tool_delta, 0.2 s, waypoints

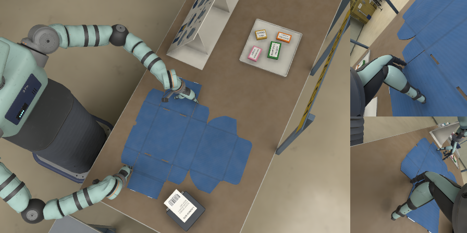R -315 1626 235, -7 99 -15, 44 17 88, 62, tips 13 -11 103, 12 91 103, 5 37 62. L -48 1627 586, -16 99 4, -97 -16 19, 63, tips 13 11 103, 13 -93 102, 5 -37 62. Base. Camera 2422, -6 95 30, 100 6 0

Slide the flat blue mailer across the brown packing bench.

R510486503501500500499t500500500i501498501m500500500 L502531506498500500495t500500500i502510504m500500500
